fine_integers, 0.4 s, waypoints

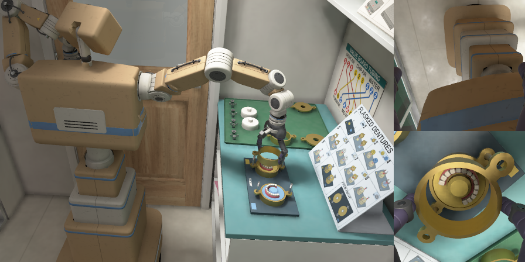R -103 -727 100, 0 0 -100, 74 67 0, 85, tips 0 -52 146, 0 49 147. L 185 129 172, 0 0 -100, 0 -100 0, 126, tips 0 75 146, 0 -74 147. Base. Camera -1127 -482 895, 82 3 -57, 7 -100 4
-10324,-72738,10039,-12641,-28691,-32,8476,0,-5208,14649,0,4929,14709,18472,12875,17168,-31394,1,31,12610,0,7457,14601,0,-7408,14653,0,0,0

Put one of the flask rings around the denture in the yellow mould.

-10358,-72757,7225,-12678,-28711,57,6985,0,-2907,14475,0,1624,14209,18473,12890,17166,-31378,2,53,12610,0,7458,14600,0,-7410,14652,-19,23,1
